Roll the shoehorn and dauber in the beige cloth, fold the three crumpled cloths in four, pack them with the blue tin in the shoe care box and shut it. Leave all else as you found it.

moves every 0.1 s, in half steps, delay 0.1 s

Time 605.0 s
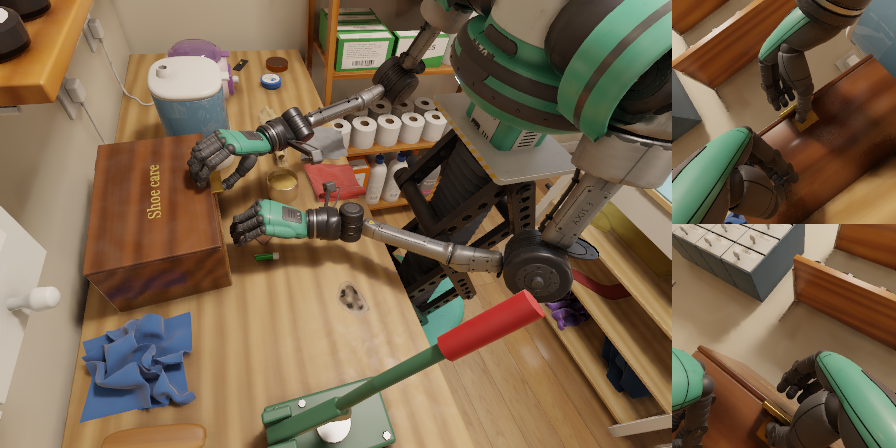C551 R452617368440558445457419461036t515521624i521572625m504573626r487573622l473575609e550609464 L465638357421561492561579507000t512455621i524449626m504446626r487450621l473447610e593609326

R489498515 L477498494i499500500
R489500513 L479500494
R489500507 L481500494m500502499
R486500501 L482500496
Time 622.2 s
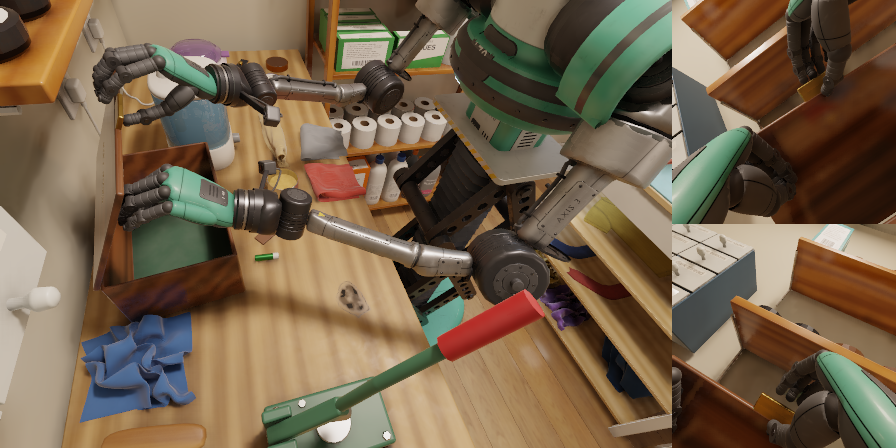C551 R432571357425531441476405481030t515525624i521569626m503569625r487570621l472572609e536602442 L438594331409539484538592506000t515459624i521449625m504450624r488450621l473447610e573601319

R504496504
hold
hold
hold
R504500502t500494500i500506500m501506500r500506500l500506500 L494496499
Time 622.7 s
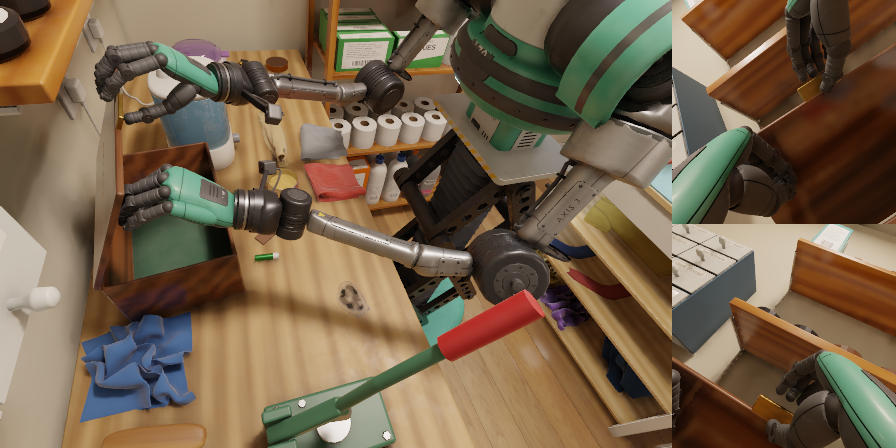C551 R433570358425531441476405481029t515525624i521569626m503569625r487570621l472572609e536603442 L438594331409539484538592506000t515459624i521449625m504450624r488450621l473447610e573601319

R506498503t500493500i500507500m501507500r500507500l500507500 L487492495
R506498503 L483490494
R506498503t500497500m500503500 L483490494
R513498509 L481492494
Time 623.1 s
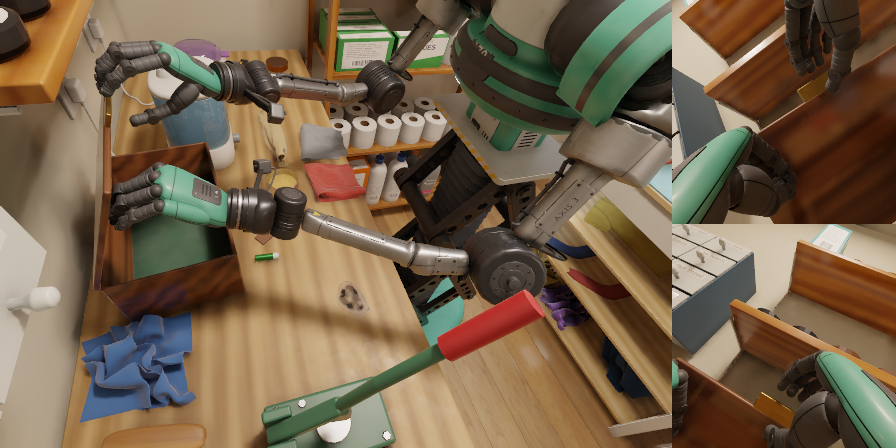C551 R434570358425531441476405481043t515518624i521576626m504576625r487576622l472578609e537603443 L435593330409539484538592506000t515459624i521449625m504451624r488450621l473447610e571600319

R519500514502500498500 L477490492500500502500
R524502518504500496500 L475490490
R526502520504502496500 L475490492500500502500
R533504525507502491500 L475492490500500502500
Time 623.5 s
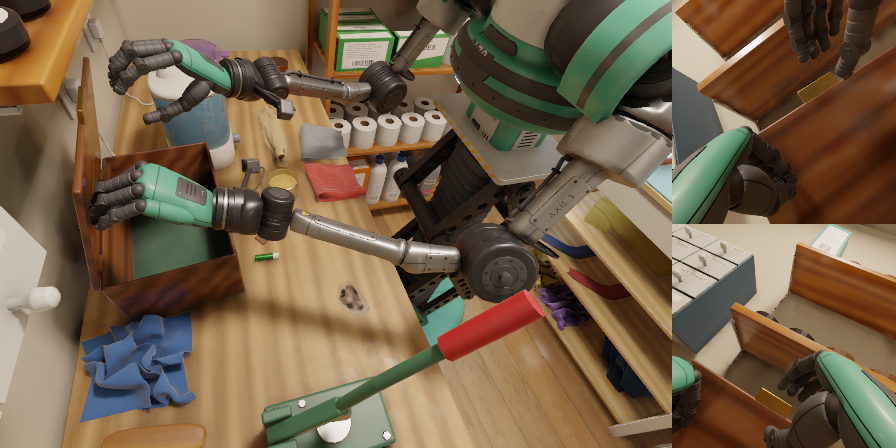C551 R438570361425533442474406479044t515518624i521576626m504577625r487577622l472578609e540605447 L431591329409538484537593506000t515459624i521449625m504451624r488450621l473447610e566598319

R541508530511504485500 L475494490
R547510534512504483500e521510546 L475494488
R547510534512506483500e519508546 L477494490
R544514536514506481500e511502549 L479496492
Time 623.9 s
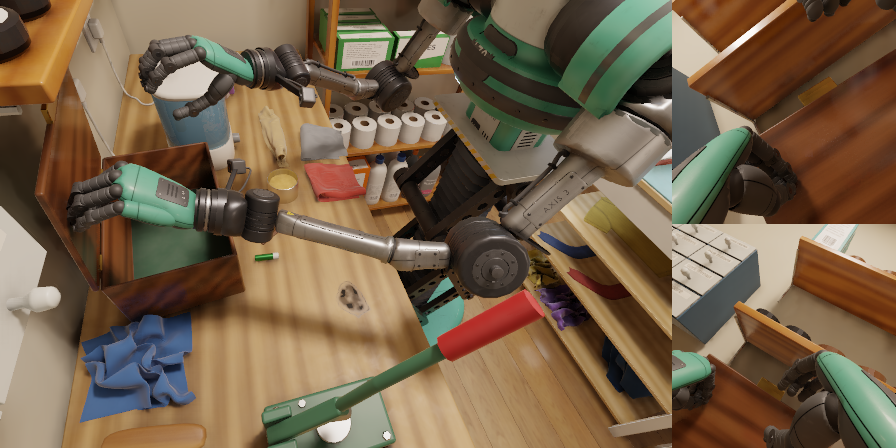C551 R447573368428545447463411473044t515518624i521576626m504577625r487577622l472578609e544608455 L425590326408537484536593507000t515459624i521449625m504450624r488450621l473447610e562595319

R542518536514506479500e508502545 L479500494500500498500
R540520536514504479500e510500541 L481498494
R539520534514504479500e511500535 L483500494502500496500
R533516531514504481500 L485498493
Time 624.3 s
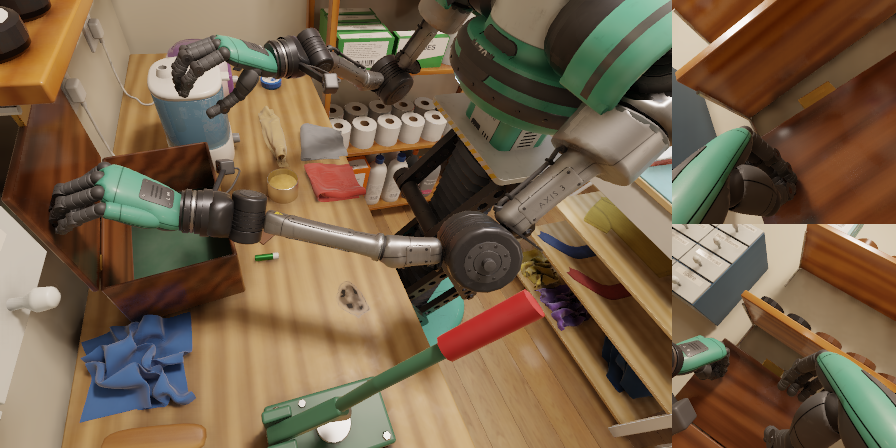C551 R456577375434560455450420466044t515518624i521576626m504577625r487577622l472578609e546608464 L422590325409538484538592507000t515459624i521449625m504450624r488450621l473447610e558592320

R527516526512506483500 L485500493
R522516524512506483500 L487502495500500498500
R520514522511504485500 L487502495
R514508517507502489500 L492502497500500498500
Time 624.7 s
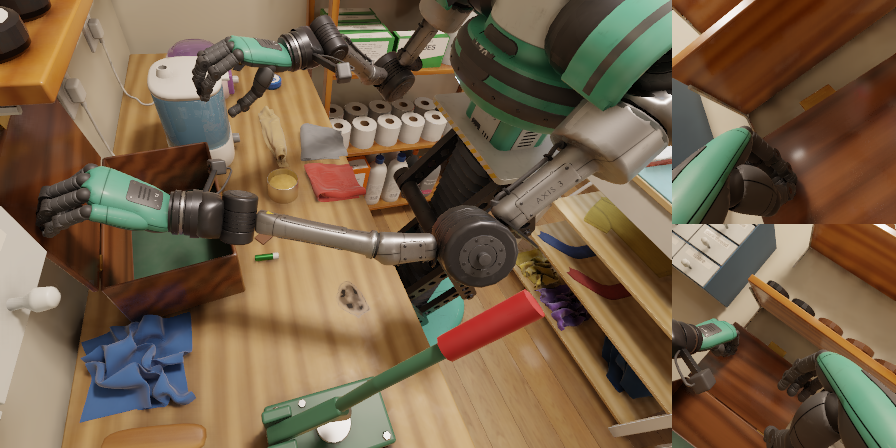C551 R461581381440571463440430462044t515518624i521576626m504577625r487577622l472578609e547608467 L419590324410540484539592507000t515459624i521449625m504450624r488450621l473447610e556590321

hold
hold
hold
hold
L531500505500500498500
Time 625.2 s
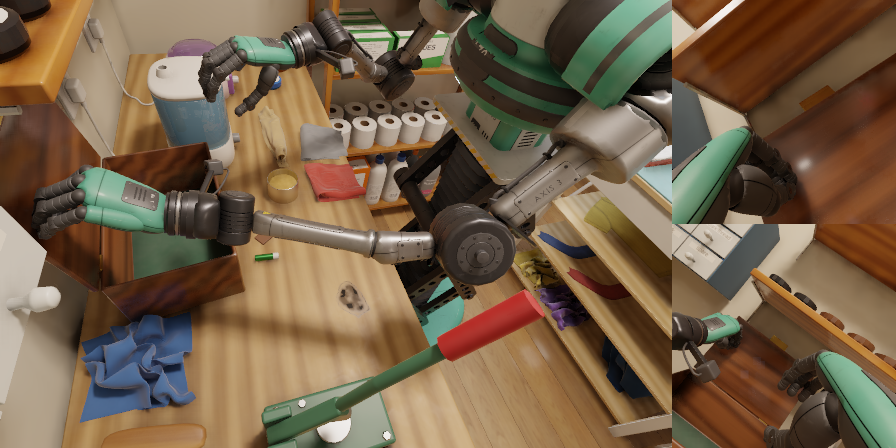C551 R462581382442573464438431461044t515518624i521576626m504577625r487577622l472578609e547608467 L418590324410540484540592507000t515459624i521449625m504450624r488450621l473447610e555590321

L559500510501500494500i500502499
R502500500 L570508513501500490500t501501499i500499500m500497501r500496501l499497500e567546490
L561510512501500490500t501508500i500492501m500490501r500491501l500495500
L553518513503500486500t500511501i500491500m500487501r500492499l500488500
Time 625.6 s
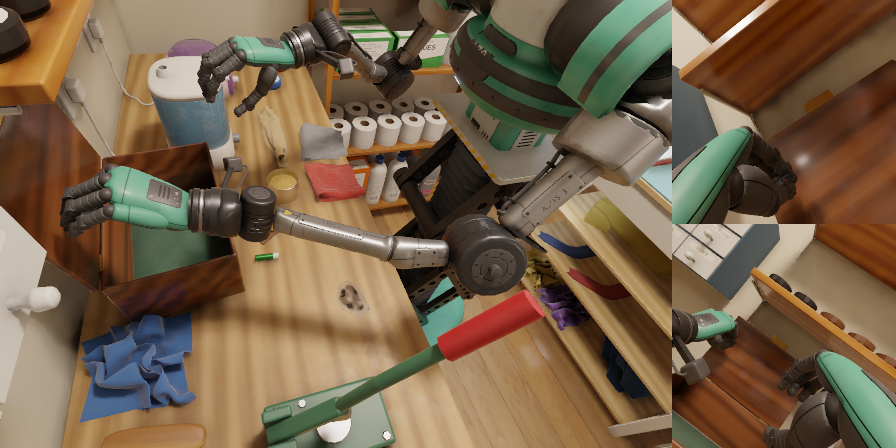C551 R462581382442573464438431461044t515518624i521576626m504577625r487577622l472578609e547608467 L429591326412544485544590508000t515460624i521448626m504449625r487447622l472446610e566598319

L548520514503500486500t500510501i500488500m500489500r500492499
L531516511501500490500i500492499r500493500l500492499
hold
Ll500498500
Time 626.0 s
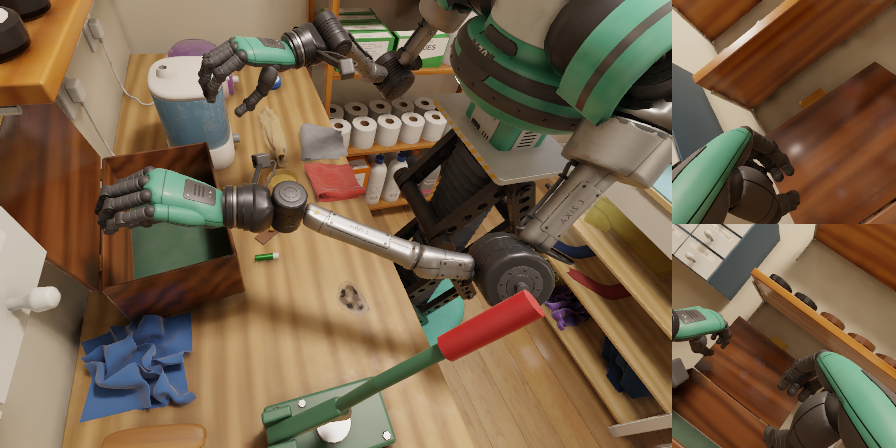C551 R462581382442573464438431461044t515518624i521576626m504577625r487577622l472578609e547608467 L437595328415551485550586509019t515470624i521436625m504436625r488437621l473435609e572599315

hold
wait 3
L500498496
L501498486502494498500
L501498472501488494500e501502506
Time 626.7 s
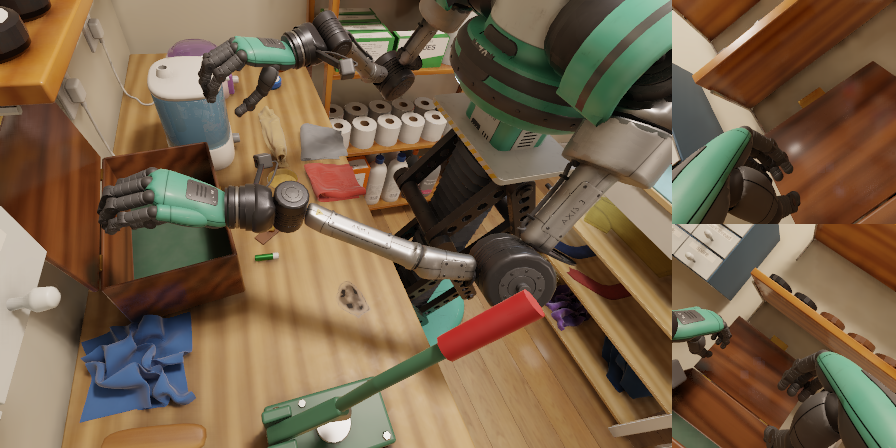C551 R462581382442573464438431461044t515518624i521576626m504577625r487577622l472578609e547608467 L437595328415551485550586509020t515471624i521435625m504436625r488436621l473433609e572598315

L504498459501484490500e499508514
L505504447503480486500e500510518
L510512439504478480500e500510518
L516520436505478473500e500510522
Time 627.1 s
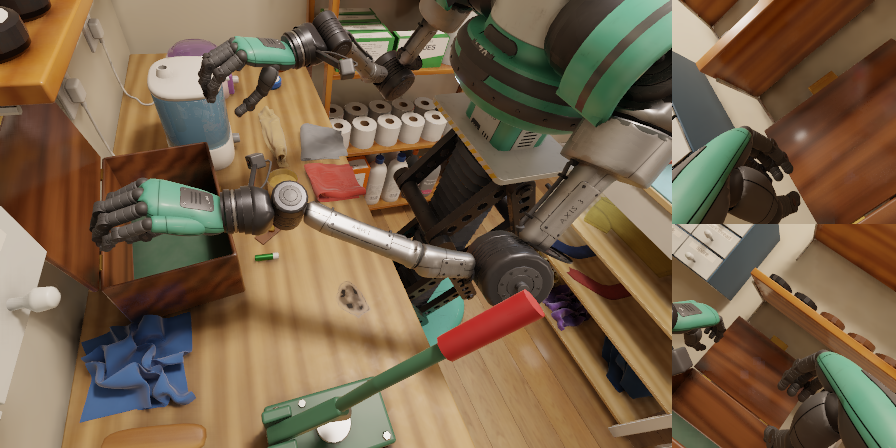C551 R462582382442573464438431461044t515518624i521576626m504577625r487577622l472578609e547608467 L438595318422558476555581517020t515471624i521435625m504436625r488436621l473433609e572600318

L524530437507482467500e502512526
L531540443509488463500e503514528
L536550454510496459500e503514528
L537552470510504459500e503512530
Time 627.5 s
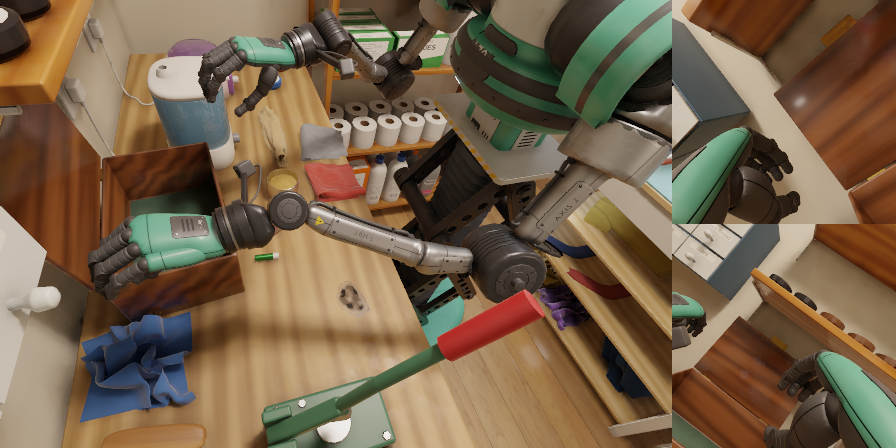C551 R462581382442573464438431461044t515518624i521576626m504577625r487577622l472578609e547608467 L444603306440575472570566527020t515471624i521435625m504436625r488436621l473433609e573603323

L538550482510514461500e503512530
L540546494511520467500e503510528
L538542502511526473500e504510526
L535530509510528479500e504508524
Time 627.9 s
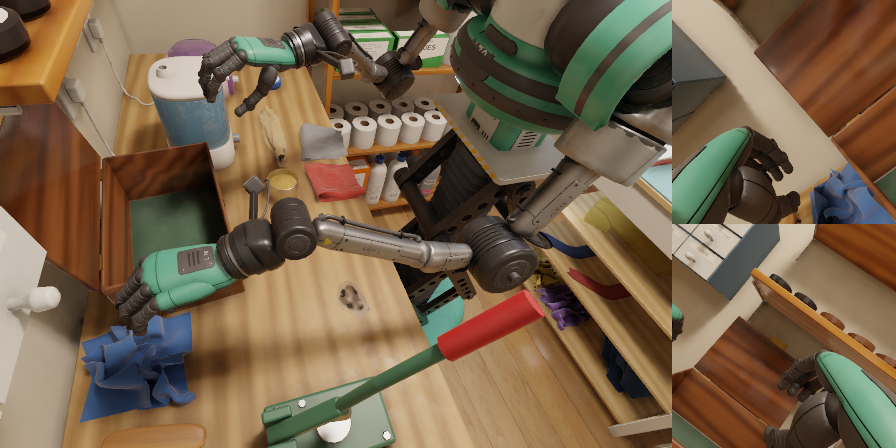C551 R462581382442573464438431461044t515518624i521576626m504577625r487577622l472578609e547608467 L452613304459590484587544524020t515471624i521435625m504436625r488436621l473433609e573605328

L531522511509528485500e504508520
L525514512505524491500e504506516
L517510510504518496500e503504512
L511506505502512498500e501502508
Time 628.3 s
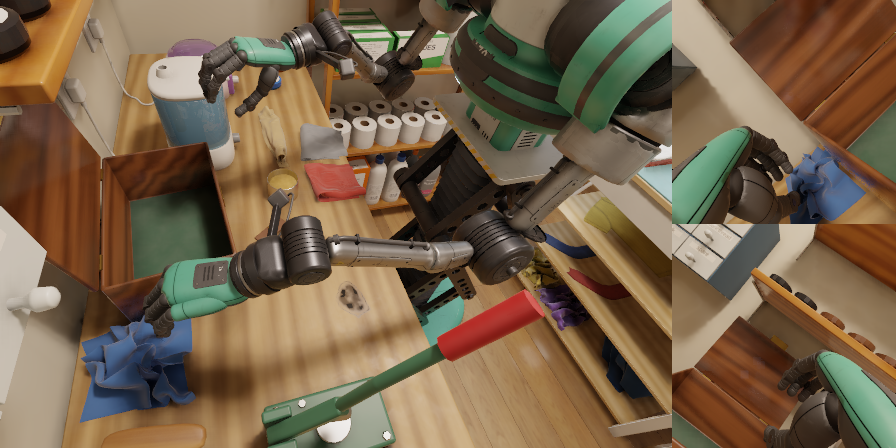C551 R462581382442573464438431461044t515518624i521576626m504577625r487577622l472578609e547608467 L458618306465594495593535509020t515471624i521435625m504436625r488436621l473433609e574606332

hold
L502500502
hold
hold
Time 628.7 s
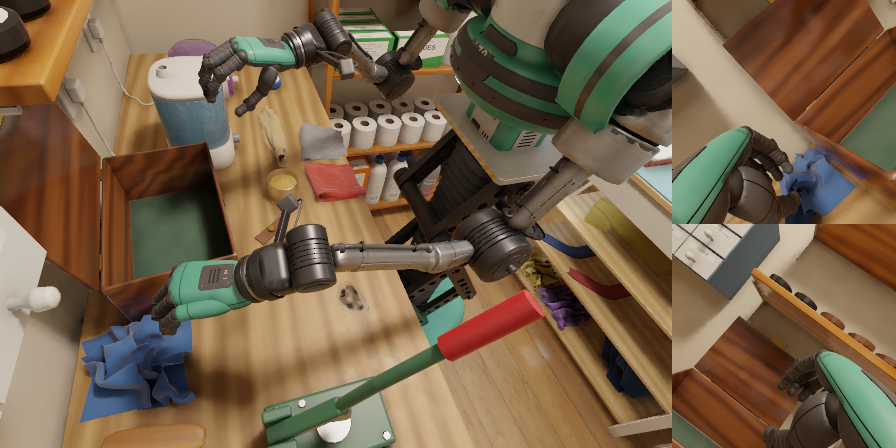C551 R462581382442573464438431461044t515518624i521576626m504577625r487577622l472578609e547608467 L459618307466594497594534506020t515471624i521435625m504436625r488436621l473433609e574606332

hold
L486526499501504486500t500504500i500496500m500496500r500496500l500496500e485486471
L472552501502506474500e467470445
L464568499503508466500r500496500e452456436
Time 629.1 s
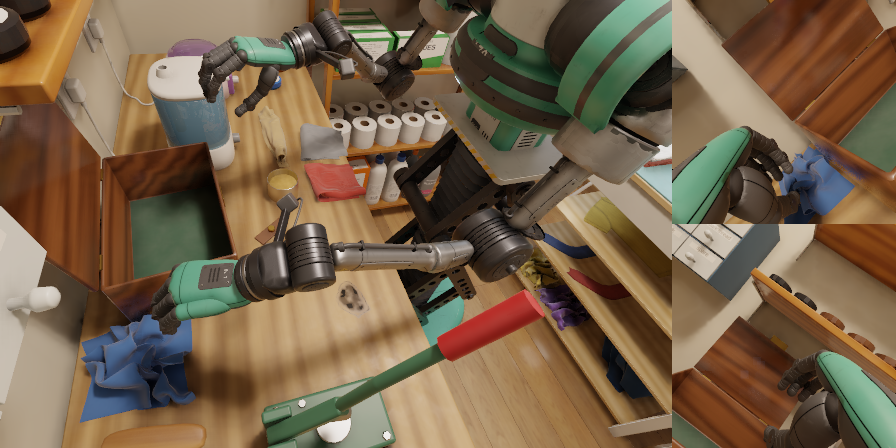C551 R462581382442573464438431462044t515518624i521576626m504577625r487577622l472578609e547608467 L458622307471596498596529505024t515472624i521433625m504434625r488434621l473431609e571604327

L466568501503506466500e447450449
L474560500501504472500e449456471
L480552504500504478500
L483548508500504482500
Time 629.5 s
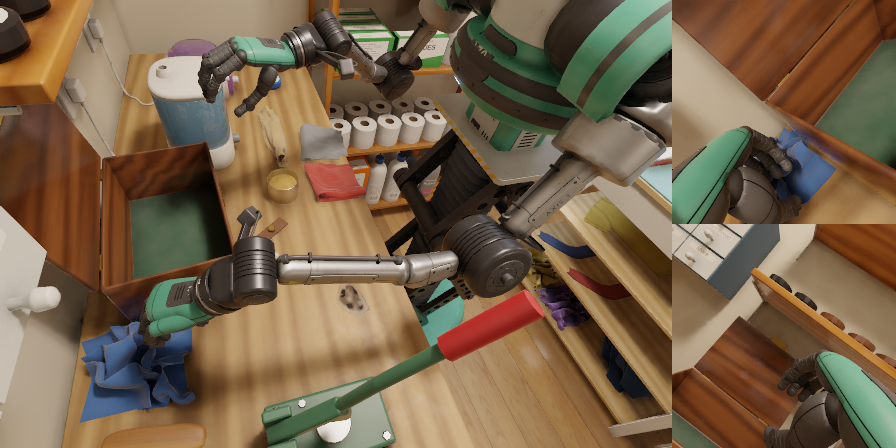C551 R462581382442573464438431461044t515518624i521576626m504577625r487577622l472578609e547608467 L452635307493600500600507501028t515474624i521431625m504432625r487431622l473429609e561595321

L483546508500502484500e458468502
L488548505501500488500e474474497
L494546501500500496500e488486497
L500540500
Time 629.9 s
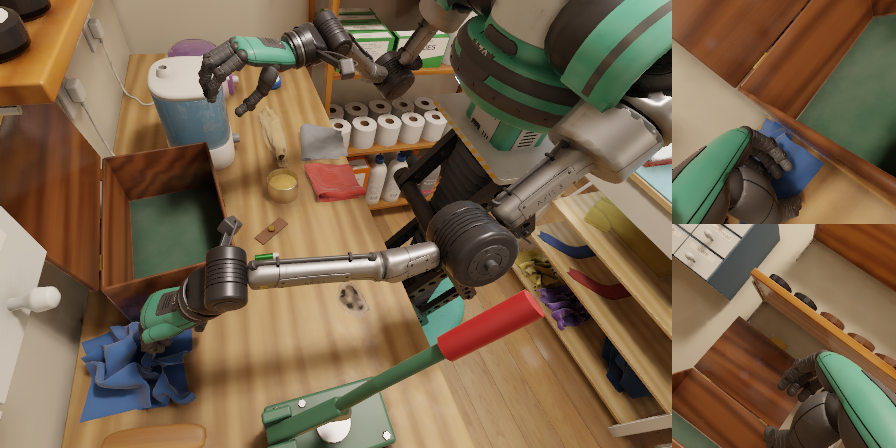C551 R462582382442573464438431462044t515518624i521576626m504577625r487577622l472578609e547608467 L450645309503600500600497500028t515474624i521431625m504432625r487431622l473429609e555590321

L500528502
L502516502
hold
hold
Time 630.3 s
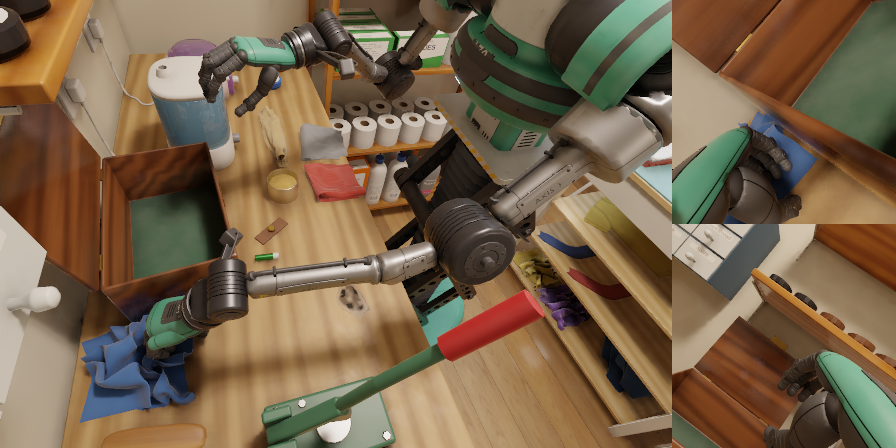C551 R462581382442573464438431461044t515518624i521576626m504577625r487577622l472578609e547608467 L450650309502600500600498499028t515474624i521432625m504432625r487431622l473429609e555590321

Li499500501
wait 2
L516502500
L530502501
L538502502
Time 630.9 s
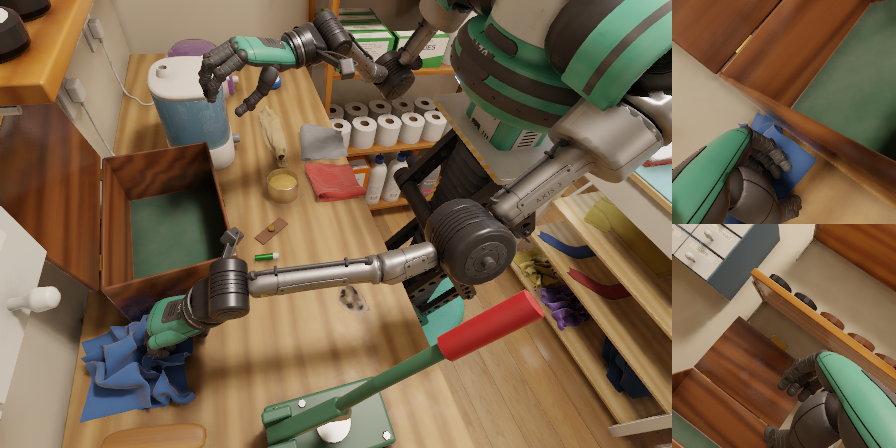C551 R462581382442573464438431462044t515518624i521576626m504577625r487577622l472578609e547608467 L452649309502600500600498499028t515475624i520431626m504432625r487431622l473429609e558592321

L541502504i501501500
L547502506
L553502507500500498500
L555502509
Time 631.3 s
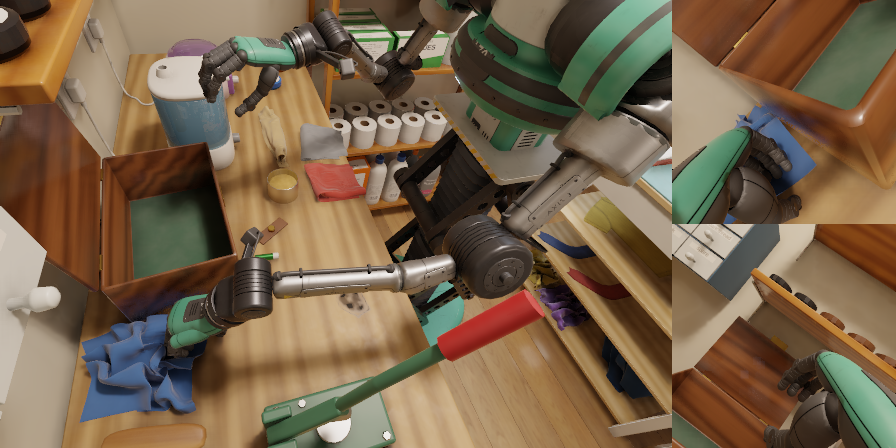C551 R462581382442573464438431461044t515518624i521576626m504577625r487577622l472578609e547608467 L460649310502600500600498499028t515475624i521431626m504432625r487431622l473429609e568598319

L557502509i500501499
L557502509
L553502507
L535502505
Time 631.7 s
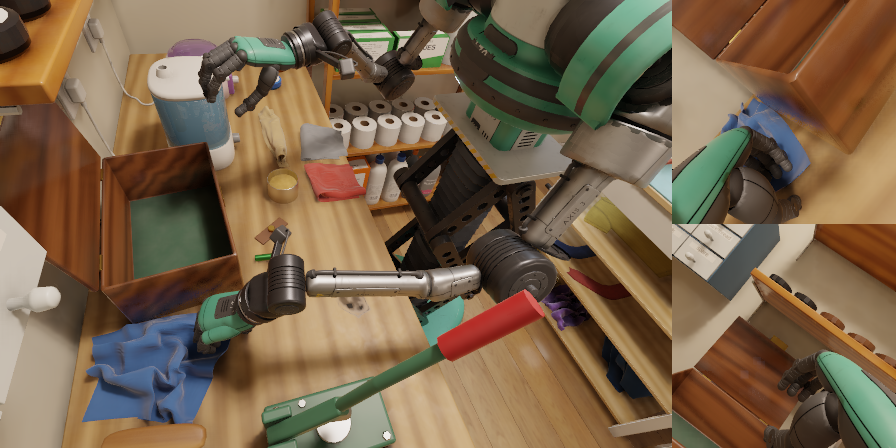C551 R462581382442573464438431461044t515518624i521576626m504577625r487577622l472578609e547608467 L471650312502600500600498500027t515475624i521432625m504432625r487431622l473429609e579603318

hold
hold
hold
R506508501502500496500t500503500i500497500m500498500r500497500l500497500 L527502509
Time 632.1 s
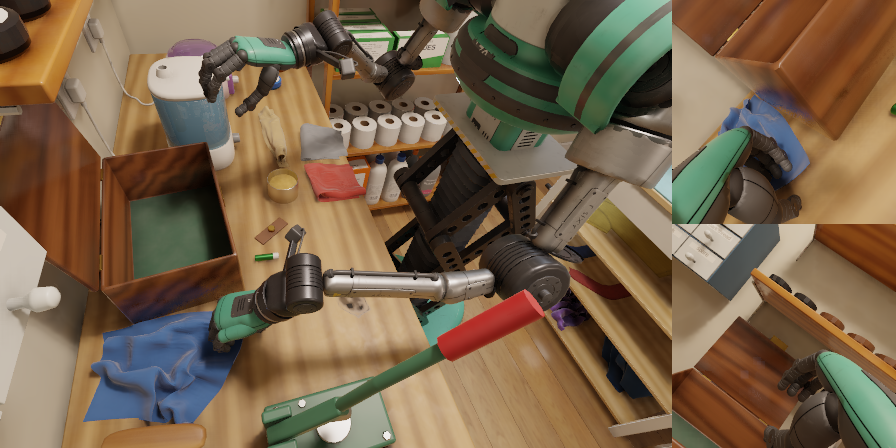C551 R462581382442573464438431462044t515518624i521576626m504577625r487577622l472578609e547608467 L474650312502600500600498500027t515475624i521432625m504432625r487431622l473429609e581603318

R512516503505500493500t500505500i500495500m500495500r500495500l500495500 L556502519500498500500i499500501
R516520504507500491500t500505500i500495500r500495500l500495500 L575502525500496500500
R516518504507498491500t500501500i500499500m500499500 L575502527500496498500
R516520504505498489500t500505499i500497499m500499500 L573504525500496498500
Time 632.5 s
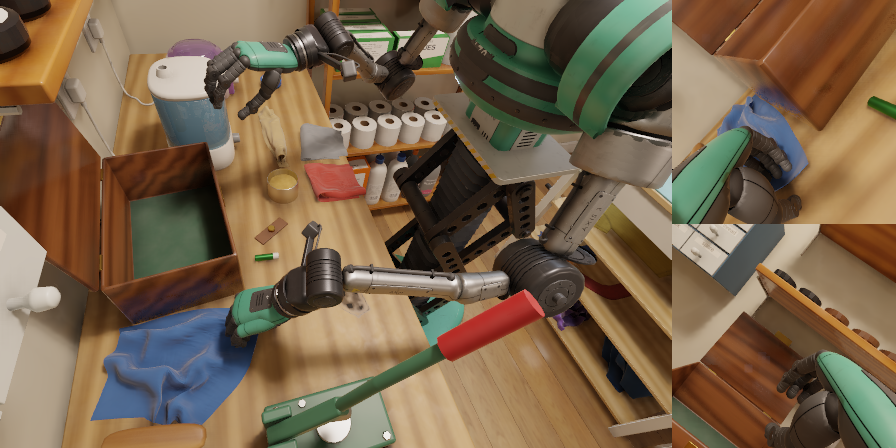C551 R464585382445576466435435459035t515522624i521571626m504572625r487572622l472574609e548608468 L484649315502600500600498501028t515475624i520431626m504432625r487431622l473429609e593607318

R514522503505500489500t500501500i500499500m500498500 L573504525
R514522503505500491500t500504500i500497500m500499500 L575504527500498498500i501501500
R514520503507498491500t501509498i500494499m500497499 L577504529500498498500
R515520505507498491500t500499500i500501500m500499500 L577504531500496498500i501501499
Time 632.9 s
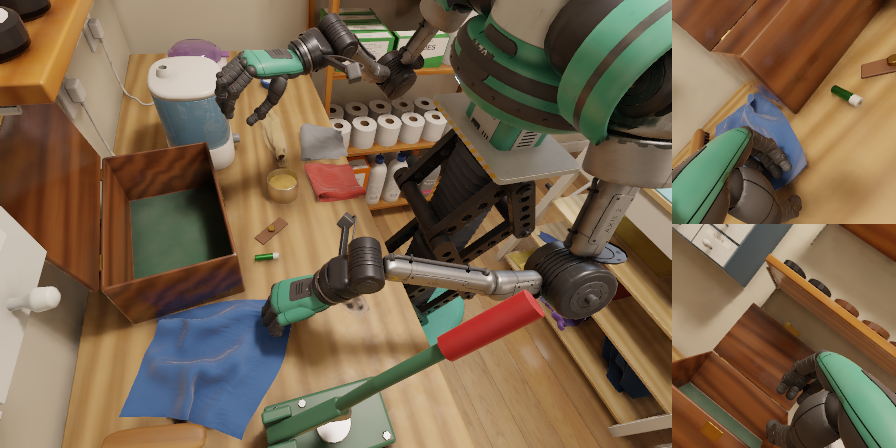C551 R468589383450581468432441456030t515525624i521569625m504571625r487571622l472573609e549608470 L498649321501600500600499503028t515475624i521431626m504432625r487431622l473429609e608607320

R515520505507500489500 L575504531
R515522505505500489500i500504501 L575504531500496496500
R515520505505500491500 L571502529
R515520505507498491500 L548502520
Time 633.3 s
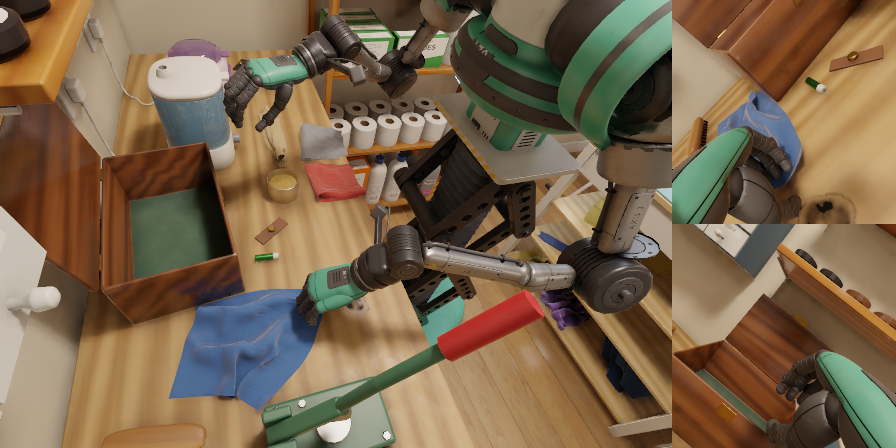C551 R471594384456585472428448454031t515524624i521570625m504570625r487571622l472573609e550608470 L513650326502600500600498506027t515475624i521432625m504432625r487431622l473429609e622606323

R516520504507498491500 L521498508502500500500t500501500i500499500m500499500r500499500l500499500
R514522503505498489500 L504478500500500502500m500498501
R514522503505500489500 L498450500501500506500t500502500i500498501m501497501r500498500l500498500
R514522503507500491500 L485426507499502508500m500498500r500499500
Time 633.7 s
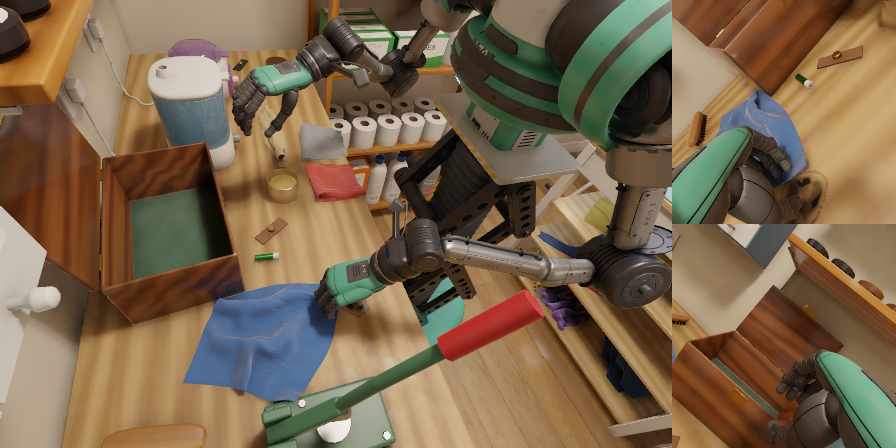C551 R474598385462589475426455451032t515524624i521571626m504570625r487571622l472573609e551608471 L518647328501600500600499506029t515475624i521431625m504431625r487430622l473428609e625605322

R516520504507500491500 L473416517499504510500
R515522505507498491500 L466412521499504512500
R513520505505498491500 L466418521501504512500
R508512503503500494500 L477448514
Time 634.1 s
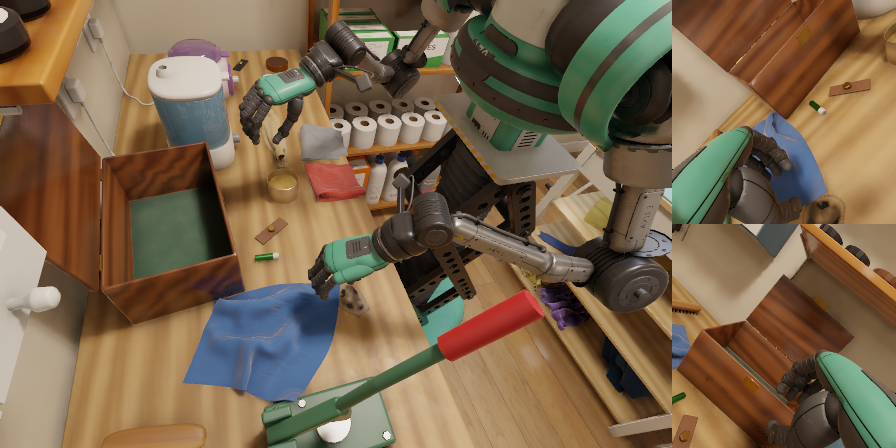C551 R477603386468592479424461448032t515524624i521571626m504570625r487571622l472573609e552608472 L512630331493600499600507504032t515477624i521430626m504429625r487429622l473427609e619606321

R504504502 L490478505500502502500
hold
hold
hold
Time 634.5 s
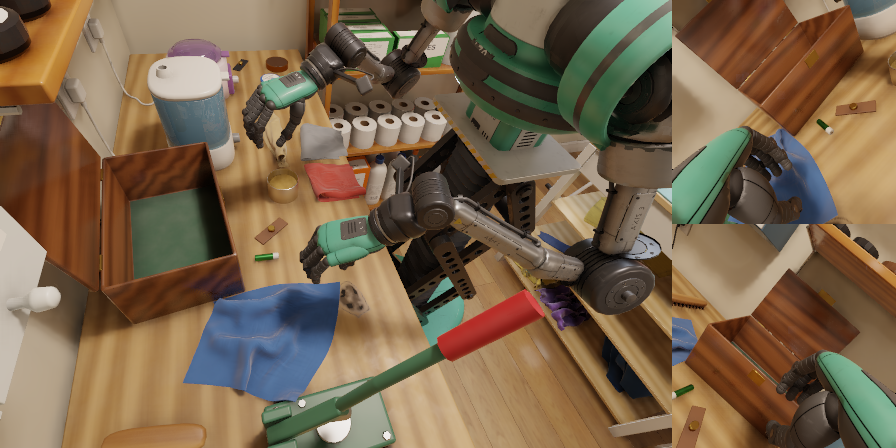C551 R478604386469593480423464448032t515524624i521571626m504570625r487571622l472573609e552608472 L510626332491600500600509503032t515477624i521430626m504429625r487429622l473427609e617606321

R520514476504492496500 L500492476500494500500t500498500i500503499r500502500l500502500
R542530454505486491500 L499484452500486502500t501493499i499505499m500502500
R554540439507482491500 L498478436500482502500t500498500i500502500m500501500
R554540439507482491500 L500478436500482502500t500495499i500502500m500502500e494500497
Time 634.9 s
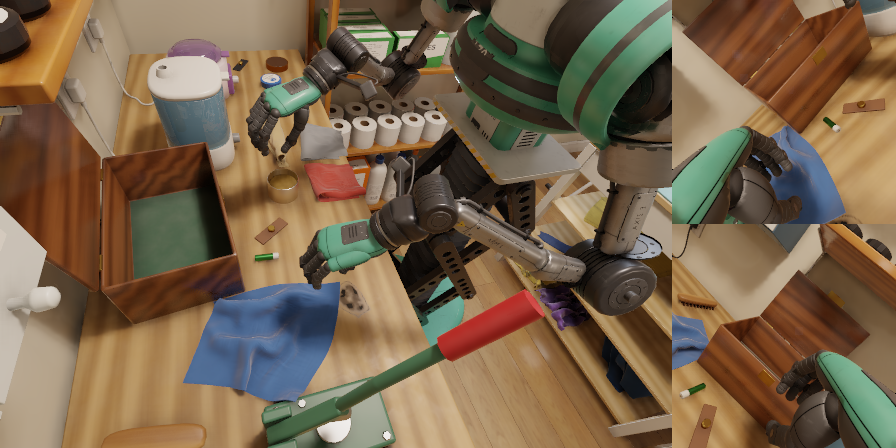C551 R483608381474595481425468443032t515524624i521571626m504570625r487571622l472573609e552609469 L510624326491600499599509509026t515473624i521433625m504430625r487431622l473429609e617606319

R555538441509482491500 L500476436498482502500t500502500i500498500
R555538443509482489500 L498478436498482500500
R553538443507482489500 L498476436500482500500
R549536445507484491500 L498478440500484502500
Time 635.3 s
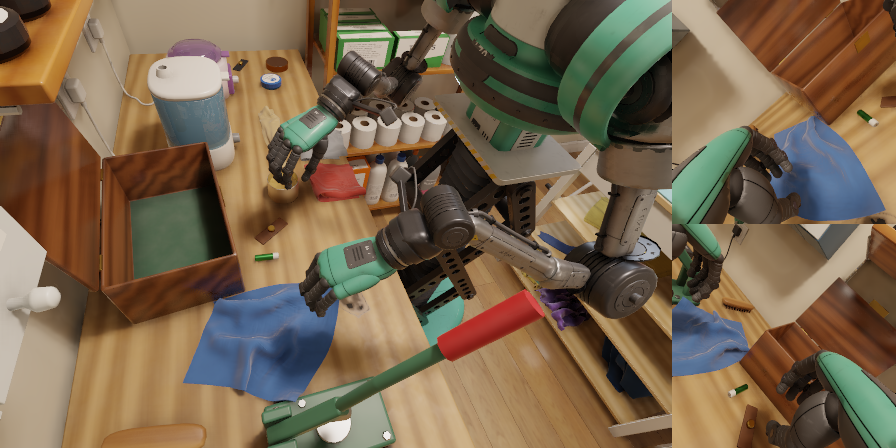C551 R495616369483597484431476432032t515524624i521571626m504570625r487571622l472573609e552610462 L509619313490600498597510521027t515474624i521432625m504431625r487431622l473429609e615606318

R533524463503490494500 L500486462500490502500
R515510485502496498500 L500494484498496500500
hold
hold
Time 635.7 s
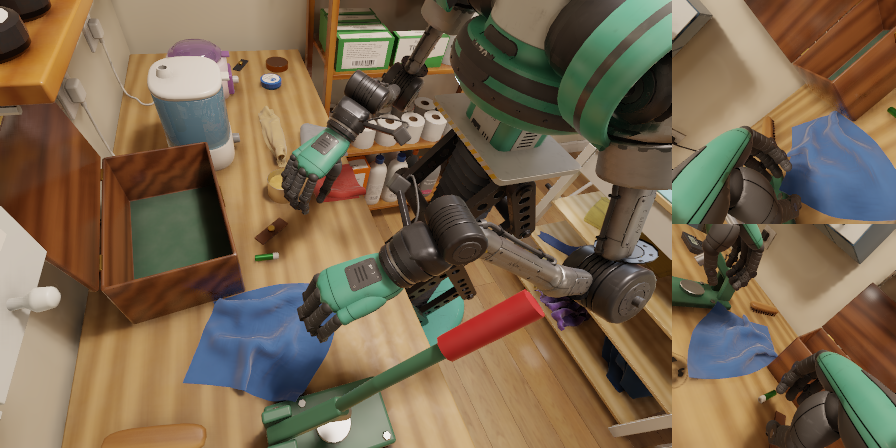C551 R500620362487598486434480427032t515524624i521571626m504570625r487571622l472573609e553611459 L509617306490599497596510527028t515474624i521432625m504431625r487431622l473429609e615605317

hold
hold
L500500500
R498498500 L498500502
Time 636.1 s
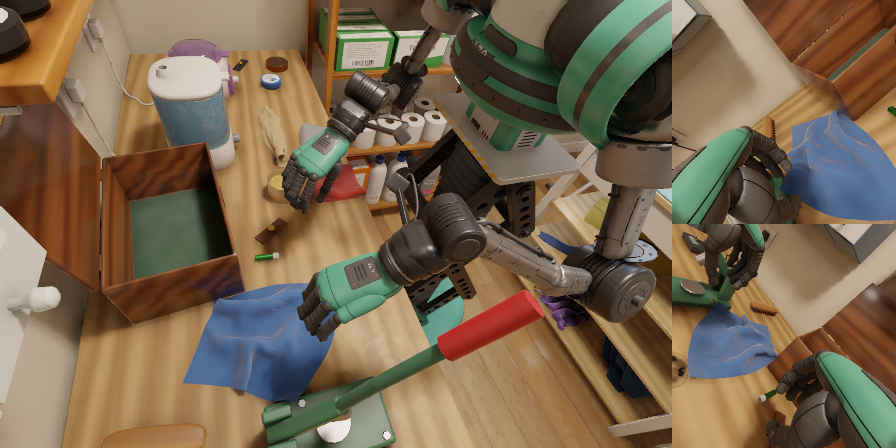C551 R500620363487598485434480427032t515524624i521571626m504570625r487571622l472573609e553611459 L509617307490599497596510527028t515474624i521432625m504431625r487431622l473429609e615605317

R496500502 L496500502 B499501500
R492500505 L492500503 B497502500
R490500505 L490500503 B496504500
R490498505 L490498505 B495504500
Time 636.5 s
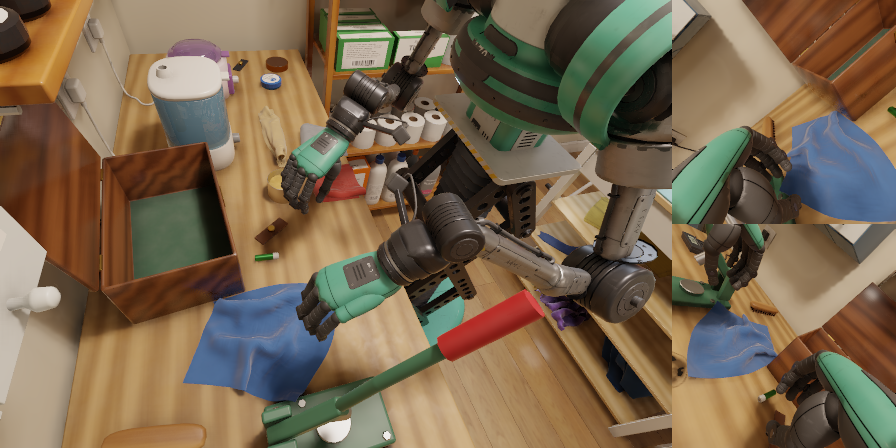C551 R500620363487598485434480427032t515524624i521571626m504570625r487571622l472573609e553610459 L509617307490599497596510527028t515474624i521432625m504431625r487431622l473429609e615606316

R488498505 L489498507 B494505500
R483500508 L483500508 B493506500
R479500510 L481500510 B492507501
R479500510 L479500510 B491507501
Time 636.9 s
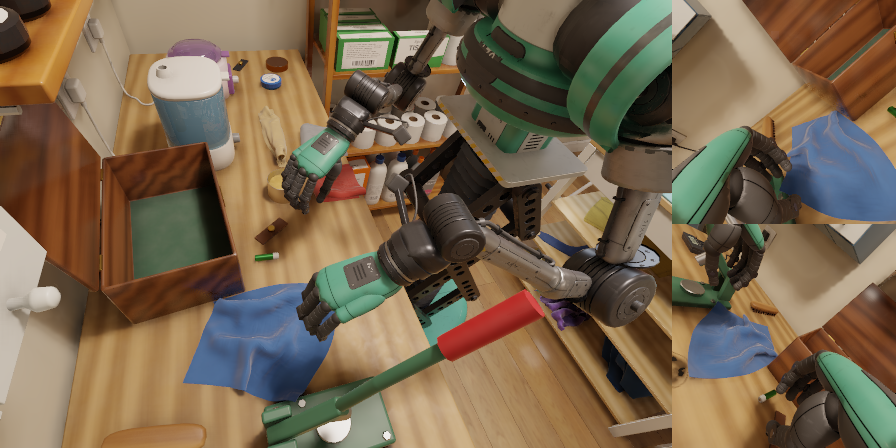C551 R500620363487598485434480427032t515524624i521571626m504570625r487571622l472573609e555610459 L509617307490599497596510527028t515474624i521432625m504431625r487431622l473429609e614606315

R479498510 L479500510 B490508501
R477498512 L477498512 B489509500
R473500513 L475498512 B489510500
R473500513 L471500513 B488510500
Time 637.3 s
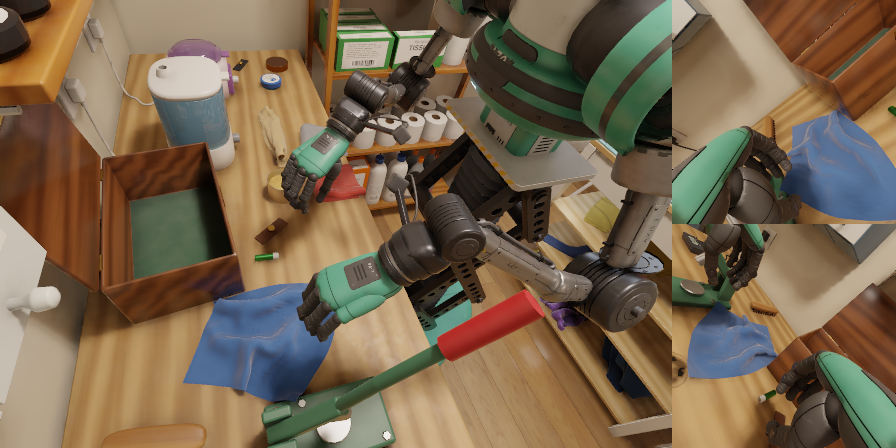C551 R500620363487598485434480427032t515524624i521571626m504570625r487571622l472573609e558609458 L509617307490599497596510527028t515474624i521432625m504431625r487431622l473429609e614607313

R471500515 L469500513 B487510500
R469500515 L469500513 B487510500
R469500515 L469498515 B487511501
R467498515 L467498517 B486512501
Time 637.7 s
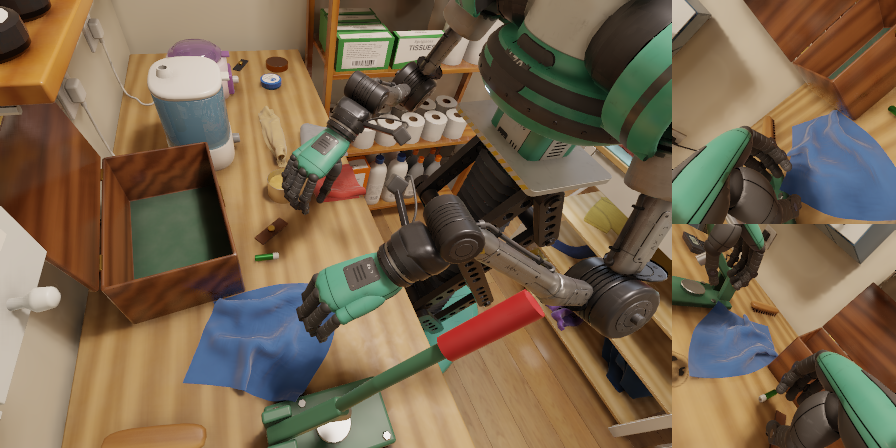C551 R500620363487598485434480427032t515524624i521571626m504570625r487571622l472573609e561608456 L509617307490599497596510527028t515474624i521432625m504431625r487431622l473429609e614607311

R467500515 L467500515 B486512501
R467498515 L469500515 B486512500
R467498517 L467500515 B486512500
R465500517 L465498515 B486511500
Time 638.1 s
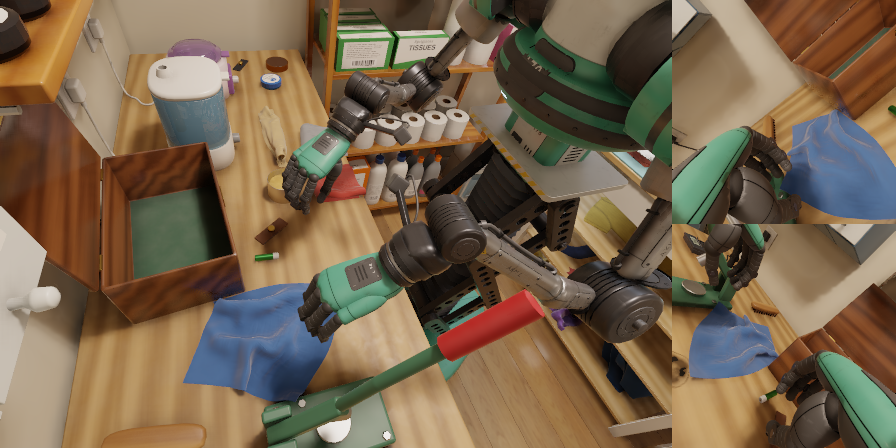C551 R500620363487598485434480427032t515524624i521571626m504570625r487571622l472573609e565607455 L510617307490599497596510527028t515474624i521432625m504431625r487431622l473429609e614607309

R467500515 L467498515 B486511501
R469500515 L469498515 B486511501
R471500515 L469500515 B486511500
R471498513 L471500513 B488510500
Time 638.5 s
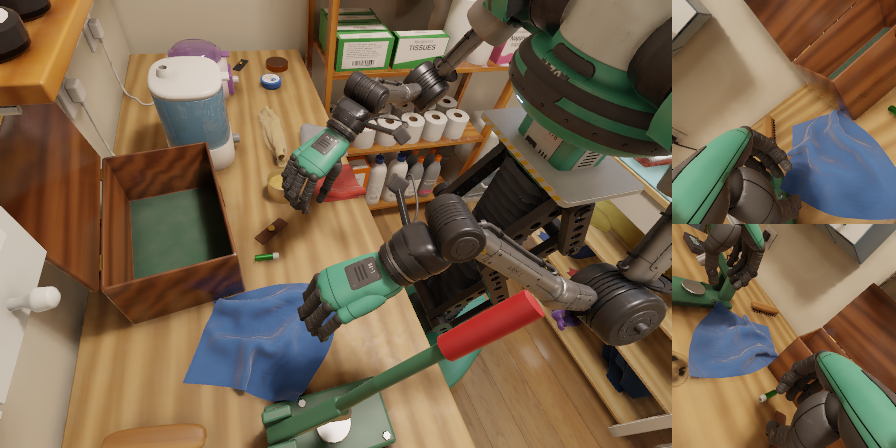C551 R501620363487598485435480427032t515524624i521571626m504570625r487571622l472573609e569605453 L510617307490599497596510527028t515474624i521432625m504431625r487431622l473429609e615606308

R471498513 L471500513 B488510500
R471500515 L471500513 B489510501
R473502513 L473500513 B489509500
R477498510 L477498512 B490508501
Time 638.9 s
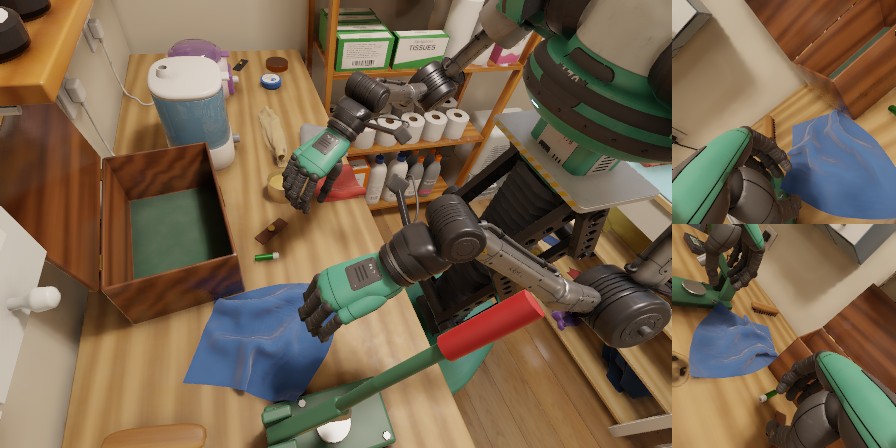C551 R500620363487598485435480427032t515524624i521571626m504570625r487571622l472573609e572604451 L510617307490599497596510527028t515474624i521432625m504431625r487431622l473429609e615606307

R479498510 L479498510 B490508500
R483500510 L481500510 B492507500
R483500510 L483500508 B493506500
R485500507 L484500506 B494505501
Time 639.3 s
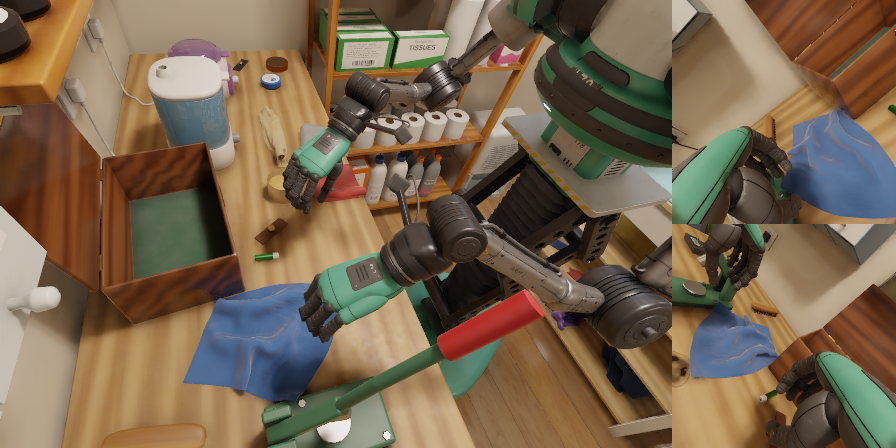C551 R501620363486598485435480427032t515524624i521571626m504570625r487571622l472573609e574603450 L510617307490599497596511527028t515474624i521432625m504431625r487431622l473429609e615605307

R487500507 L486500505 B494505501
R490500505 L492498505 B496504500
R494500503 L494498505 B497502500
R496500502
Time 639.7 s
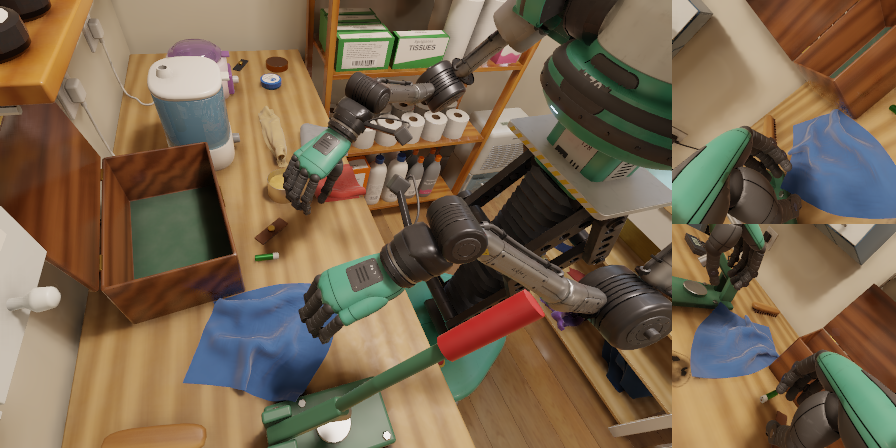C551 R501620363486598485435480427032t515524624i521571626m504570625r487571622l472573609e575602449 L510617307490599497596511527028t515474624i521432625m504431625r487431622l473429609e616604306

B499500500
R498500502
hold
hold
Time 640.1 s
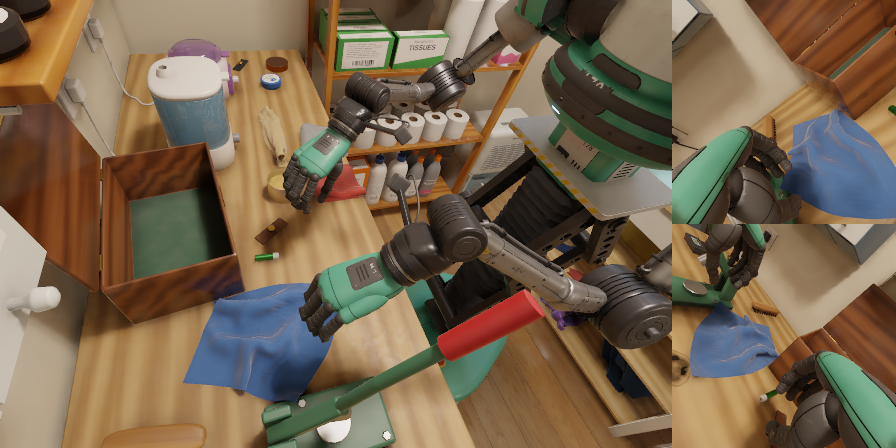C551 R501620363487598485435480427032t515524624i521571626m504570625r487571622l472573609e575602449 L510617307490599497596511527028t515474624i521432625m504431625r487431622l473429609e616604307

hold
R500502500 L500502500
Re506488501 Le506488501
Re510476501 Le510476503
